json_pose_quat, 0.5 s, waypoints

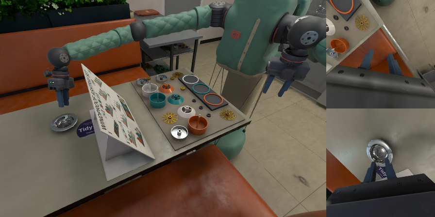R 1118 -311 843, 34 31 -89, -66 -59 -46, 25. L 510 334 985, 0 0 -100, -42 91 0, 41. Base. Camera 1152 432 1351, -49 -55 -68, -75 66 1
{"right": {"position": [1.118, -0.311, 0.843], "rotation": [0.216, -0.886, 0.398, -0.097], "gripper": 0.025}, "left": {"position": [0.510, 0.334, 0.985], "rotation": [0.001, 0.212, -0.977, 0.000], "gripper": 0.041}, "base": [0.000, 0.000, 0.000]}

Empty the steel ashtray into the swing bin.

{"right": {"position": [1.119, -0.310, 0.834], "rotation": [0.219, -0.887, 0.396, -0.097]}}
